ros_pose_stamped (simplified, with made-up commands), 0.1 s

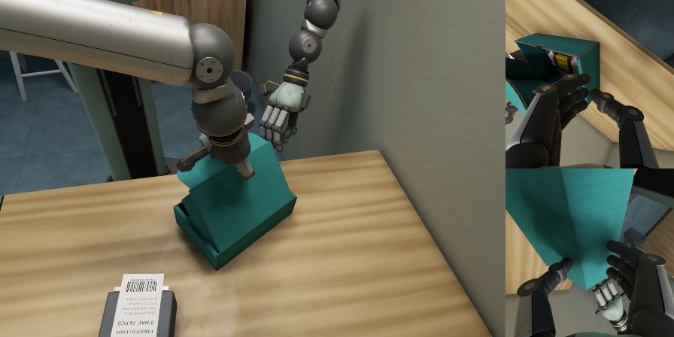R 521 7 993, -26 32 -91, -97 -5 25, 50, tips 0 -34 144, 23 32 147, 0 33 146, -23 33 147. L 498 168 920, 33 -53 -79, 13 85 -51, 0, tips 0 9 143, 23 -8 146, 0 -9 146, -23 -9 146. Base. Camera 868 -277 1515, -44 45 -77, 63 77 9
right_pose: {position: {x: 0.5215, y: 0.0067, z: 0.9928}, orientation: {x: -0.695, y: 0.687, z: 0.209, w: 0.025}}
right_gripper: {position: 0.0497}
right_thumb: {thumb_x: 0.0000, thumb_y: -0.0344, thumb_z: 0.1445}
right_index: {index_x: 0.0230, index_y: 0.0325, index_z: 0.1465}
right_middle: {middle_x: 0.0000, middle_y: 0.0330, middle_z: 0.1464}
right_ring: {ring_x: -0.0230, ring_y: 0.0325, ring_z: 0.1466}
left_pose: {position: {x: 0.4983, y: 0.1684, z: 0.9205}, orientation: {x: 0.018, y: 0.945, z: -0.276, w: 0.177}}
left_gripper: {position: 0.0004}
left_thumb: {thumb_x: 0.0000, thumb_y: 0.0090, thumb_z: 0.1433}
left_index: {index_x: 0.0230, index_y: -0.0084, index_z: 0.1459}
left_middle: {middle_x: 0.0000, middle_y: -0.0091, middle_z: 0.1459}
left_ring: {ring_x: -0.0230, ring_y: -0.0088, ring_z: 0.1459}
base: {forward: 0.0000, left: 0.0000, turn_left: 0.000}

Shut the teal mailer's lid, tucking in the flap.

right_pose: {position: {x: 0.5213, y: 0.0066, z: 0.9927}, orientation: {x: -0.695, y: 0.687, z: 0.209, w: 0.025}}
right_gripper: {position: 0.0484}
right_thumb: {thumb_x: 0.0000, thumb_y: -0.0332, thumb_z: 0.1443}
right_index: {index_x: 0.0230, index_y: 0.0318, index_z: 0.1465}
right_middle: {middle_x: 0.0000, middle_y: 0.0335, middle_z: 0.1463}
right_ring: {ring_x: -0.0230, ring_y: 0.0323, ring_z: 0.1466}
left_pose: {position: {x: 0.5158, y: 0.1606, z: 0.9151}, orientation: {x: -0.012, y: 0.954, z: -0.291, w: 0.067}}
left_gripper: {position: 0.0060}
left_thumb: {thumb_x: 0.0000, thumb_y: 0.0133, thumb_z: 0.1442}
left_index: {index_x: 0.0230, index_y: -0.0112, index_z: 0.1464}
left_middle: {middle_x: 0.0000, middle_y: -0.0111, middle_z: 0.1472}
left_ring: {ring_x: -0.0230, ring_y: -0.0109, ring_z: 0.1472}
base: {forward: 0.0000, left: -0.0001, turn_left: 0.000}
